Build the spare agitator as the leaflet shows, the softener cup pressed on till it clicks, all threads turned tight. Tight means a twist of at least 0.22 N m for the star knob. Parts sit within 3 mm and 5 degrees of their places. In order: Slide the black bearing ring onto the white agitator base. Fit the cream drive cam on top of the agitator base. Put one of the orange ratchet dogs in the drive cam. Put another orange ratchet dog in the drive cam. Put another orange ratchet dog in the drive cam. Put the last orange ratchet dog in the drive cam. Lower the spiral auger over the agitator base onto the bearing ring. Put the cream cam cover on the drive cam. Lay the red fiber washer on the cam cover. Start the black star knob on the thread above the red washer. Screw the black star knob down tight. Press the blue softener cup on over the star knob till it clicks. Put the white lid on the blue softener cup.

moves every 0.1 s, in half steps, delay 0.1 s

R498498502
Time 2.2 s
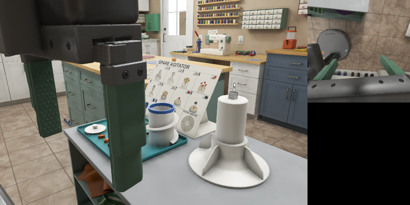C518 R484524296500600500573500432110e410434342

B500499503
B500495512
B500490524
B501484535
B502480546
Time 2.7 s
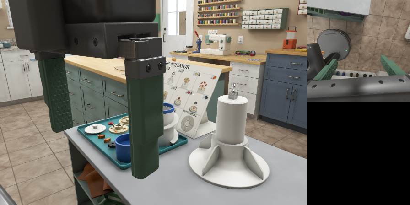C518 R488524299500600500576500435110e411434342

B502476555
R500500502 B502473564
B502470570
B503468575
B503466578
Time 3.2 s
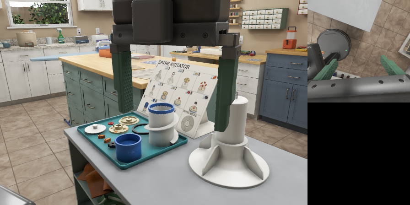C518 R506524317500600500589500454110e421434341

B503466579
B503466579
B503468576
B503469571
B503472565
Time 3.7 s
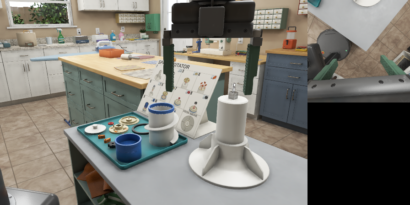C518 R523524348500600500599500484110e436434345

B502475558
B501480549
B501484538
B501489527
B500493515
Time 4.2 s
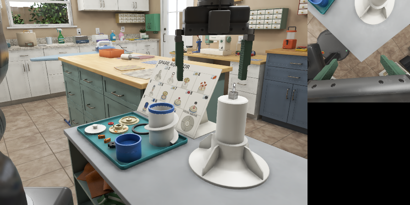C518 R527524366500600500600500500110e441434349

hold
hold
hold
hold
hold
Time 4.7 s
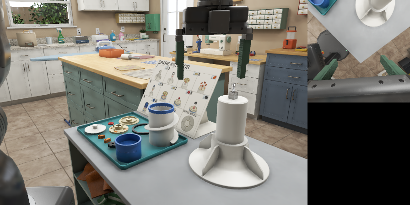C518 R528524367500600500600500501110e442434349

R488506523496492500500
R478514546490484499500
R468522569484478497500
R463528583482474498500
R457536602478468496500
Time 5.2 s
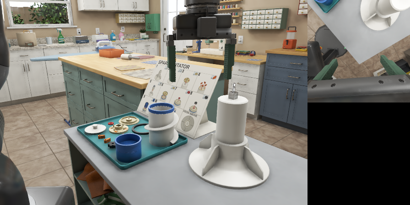C518 R523528378501600491599500514110e442434352

R453540612475464494500
R452542619475464492500
R452542619477464490500
R452544619479462490500
R454544618479462488500
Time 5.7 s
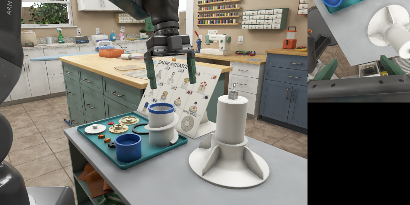C518 R510540412516594470588500548110e443440374

R456546620479462486500
R456548620481462484500
R458552618483462483500
R460554618484462481500
R462556618484462479500
